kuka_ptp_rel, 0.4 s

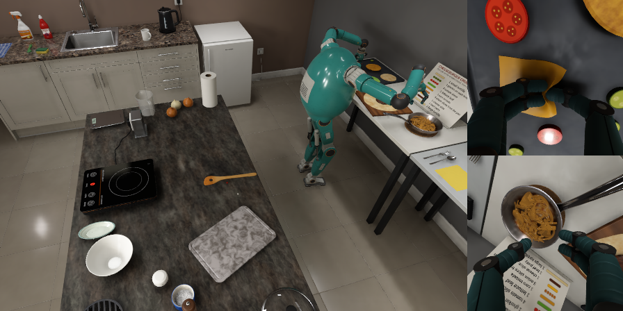R joints 46 87 -19 123 82 -97 -91, 411 -374 1055, 32 -11 -94, -68 67 -31, 40, tips 0 -29 146, 12 28 147, -12 28 146. L joints 57 82 -62 89 -93 76 -57, 441 477 864, -1 6 -100, 22 -97 -6, 0, tips 0 10 129, 12 -5 130, -12 -6 129. Torso joints 486. Base. Camera -1049 -1829 2151, 11 71 -69, 99 -16 0

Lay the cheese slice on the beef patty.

R: PTP_REL {A1 -0.14, A2 0.09, A3 0.07, A4 0.07, A5 0.04, A6 0.09, A7 0.01}
R: GRIP(39.7)
L: PTP_REL {A1 1.46, A2 1.66, A3 0.99, A4 1.38, A5 1.27, A6 2.36, A7 0.11}
L: GRIP(0.3)
